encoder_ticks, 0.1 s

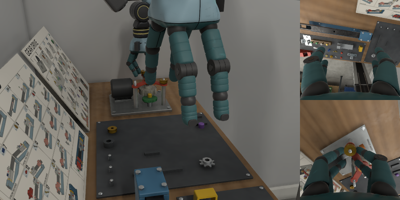R joints 6 88 -43 90 88 -53 -141, 339 -531 956, 0 0 -100, -79 61 0, 24, tips 18 -19 131, 19 21 131, -19 19 131, -19 -19 131. L joints 73 40 -70 98 -102 100 -36, 489 163 1156, 0 0 -100, 0 -100 0, 112, tips 19 66 131, 19 -66 131, -19 -66 131, -19 66 131. Torso joints 899. Base. Camera 627 473 1286, -28 -88 -39, -95 31 -2
2113,3050,1562,3072,3047,1446,443,24,18,-19,131,19,21,131,-19,19,131,-19,-19,131,2874,2504,1254,3163,886,3189,1644,112,19,66,131,19,-66,131,-19,-66,131,-19,66,131,899,0,0,2048

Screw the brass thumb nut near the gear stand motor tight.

2118,3041,1567,3056,3047,1436,584,26,18,-21,131,19,22,131,-19,16,131,-19,-15,131,2874,2504,1254,3163,886,3189,1644,112,19,66,131,19,-66,131,-19,-66,131,-19,66,131,899,0,0,2048
